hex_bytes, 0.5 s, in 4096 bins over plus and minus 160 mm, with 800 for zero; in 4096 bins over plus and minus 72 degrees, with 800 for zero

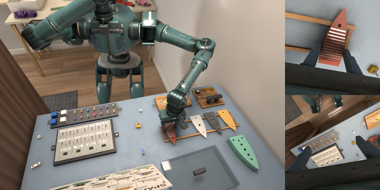R -146 404 650, 0 100 0, 100 0 -3, 110. L 131 710 429, -1 100 0, -98 -1 -18, 55. Base. Camera 743, 0 74 67, 100 0 0

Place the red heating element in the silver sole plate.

8008008008008008000006EF76A5B38037F6A48909800800800
